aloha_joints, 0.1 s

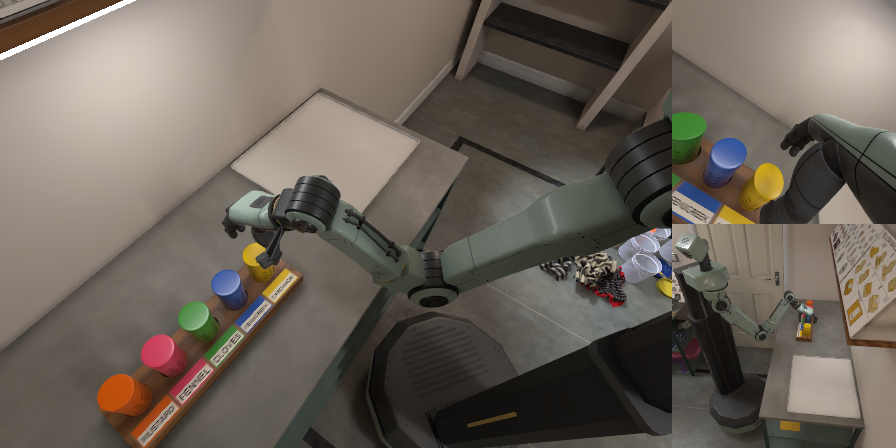R joints -70 28 113 -21 -105 24, 333 544 172, 2 7 -100, 82 56 6, 88, tips 19 3 149, 31 110 150, 8 110 150, -13 48 80. Torso joints 576. Base. Camera -76 526 822, 52 -20 -83, -31 -95 4
[-1.230, 0.493, 1.977, -0.372, -1.829, 0.426, 0.77, 0.019, 0.003, 0.149, 0.031, 0.110, 0.150, 0.008, 0.110, 0.150, -0.013, 0.048, 0.080, 0.576, 0.000, 0.000, 0.000]

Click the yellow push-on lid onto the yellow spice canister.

[-1.246, 0.401, 2.166, -0.396, -1.796, 0.437, 0.91, 0.019, -0.006, 0.149, 0.031, 0.118, 0.150, 0.008, 0.118, 0.150, -0.013, 0.048, 0.080, 0.575, 0.000, 0.000, 0.000]
